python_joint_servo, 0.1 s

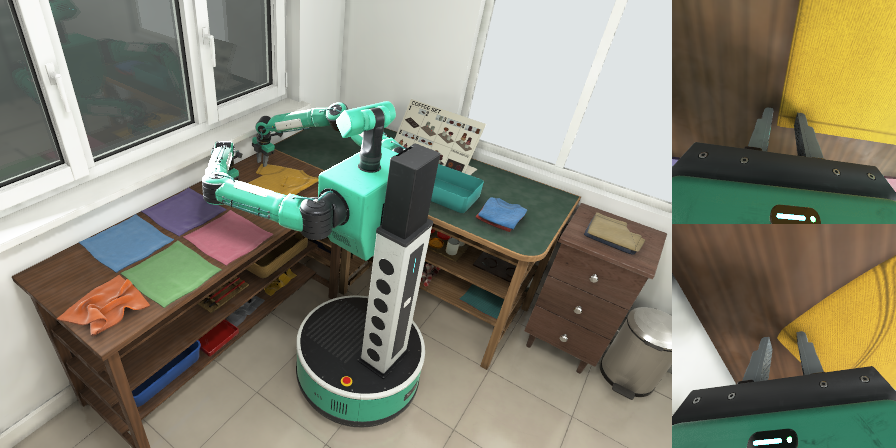R joints 99 14 -126 48 -64 65 -61, 819 -188 778, 14 0 -99, -99 1 -14, 32. L joints 88 16 -96 62 92 -83 -44, 734 92 774, 0 -1 -100, -100 -1 0, 28. Torso joints 481. Base. Camera -759 1210 1963, 49 -63 -60, -76 -64 5
right.servo_j([1.728, 0.246, -2.191, 0.842, -1.121, 1.129, -1.070])
right.gripper.move(0.032)
left.servo_j([1.538, 0.283, -1.669, 1.080, 1.599, -1.454, -0.769])
left.gripper.move(0.028)
torso.move(0.481)
base.move(0.000, 0.000, 0.000)

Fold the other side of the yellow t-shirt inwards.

right.servo_j([1.721, 0.243, -2.191, 0.834, -1.121, 1.128, -1.074])
left.servo_j([1.535, 0.282, -1.671, 1.077, 1.597, -1.451, -0.771])
